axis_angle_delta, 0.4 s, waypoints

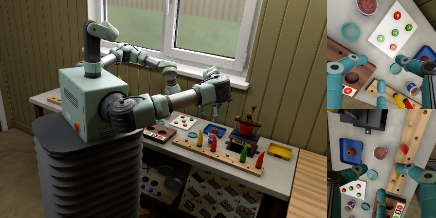R 633 -106 197, 23 3 -97, -97 -5 -23, 59, tips 0 -37 147, 32 18 146, -33 19 146. L 598 156 158, 27 1 -96, 96 6 27, 59, tips 0 38 147, 32 -19 147, -32 -19 147. Base. Camera -370 -952 809, 57 71 -42, 80 -60 7

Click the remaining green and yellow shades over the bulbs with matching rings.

right position: 0.0 0.1 0.0; rotation: -0.99 0.00 -0.15 0.1; gripper: 5.9; thumb: 0.0 0.0 0.0; index: 0.0 0.0 0.1; middle: 0.0 0.0 0.0
left position: 0.0 0.1 0.0; rotation: 0.09 -0.92 -0.37 0.4; gripper: 5.8; thumb: 0.0 0.0 0.0; index: 0.0 0.0 0.0; middle: -0.1 0.0 0.0
base: -0.4 -7.4 -4.4
